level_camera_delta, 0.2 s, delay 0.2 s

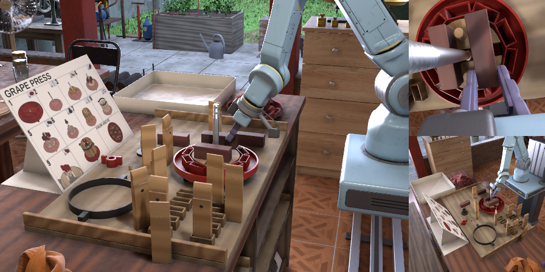R 68 500 1237, -47 87 15, 30 0 95, 27. Base. Camera 621, 0 37 93, 100 0 0

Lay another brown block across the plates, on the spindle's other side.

R498504497500500501473
